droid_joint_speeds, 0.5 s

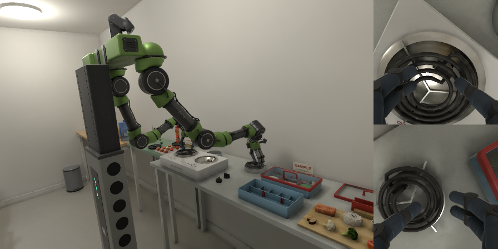R joints 16 31 65 35 -83 95, 686 -344 932, 12 -12 -99, -42 -91 6, 39, tips 0 -29 145, 12 27 146, -12 28 147. L joints 1 9 103 34 -90 125, 548 171 966, 1 1 -100, 49 -87 -1, 52, tips 0 35 145, 12 -34 147, -12 -34 146. Torso joints 721. Base. Camera -402 -1064 1429, 60 78 -18, 78 -62 -9

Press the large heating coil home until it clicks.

[-0.01, 0.03, -0.07, 0.00, 0.02, -0.01, 0.69, 0.000, 0.000, 0.000, 0.000, 0.000, 0.000, 0.000, 0.000, 0.000, 0.00, 0.01, -0.14, 0.01, 0.10, -0.06, 0.58, 0.000, 0.001, 0.003, 0.000, 0.002, 0.001, 0.000, 0.000, 0.000, -0.001, 0.000, 0.000, 0.000]
